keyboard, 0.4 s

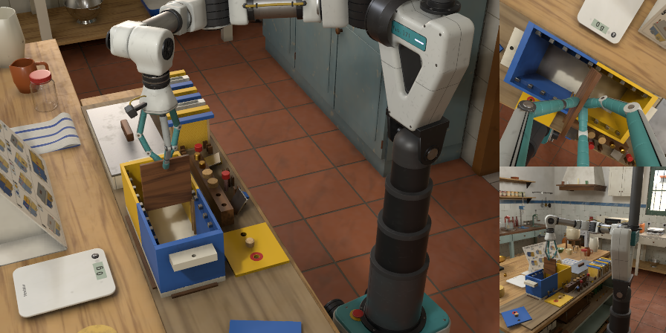R -216 957 1390, 0 100 -2, -35 2 94, 2, tips 0 -12 199, 5 3 198, -4 3 198. Base. Camera 1212, -1 57 82, 100 2 0

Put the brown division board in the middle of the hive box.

> f37 z13
